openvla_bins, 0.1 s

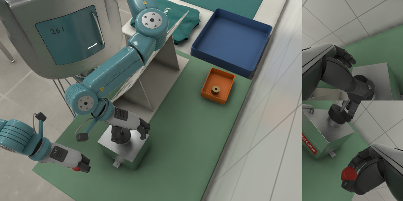R -238 204 732, 0 51 86, 95 25 -16, 31, tips 15 25 124, 23 71 125, 6 71 125. L -67 111 732, 3 56 83, -100 5 0, 61, tips 34 -10 122, 24 -86 125, 7 -86 126. Base. Camera 840, -1 -52 -85

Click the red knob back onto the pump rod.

128 128 128 128 128 128 41 128 128 128 128 128 128 128 128 128 128 128 128 128 128 128 190 128 128 128 128 128 128 128 128 128 128 128 128
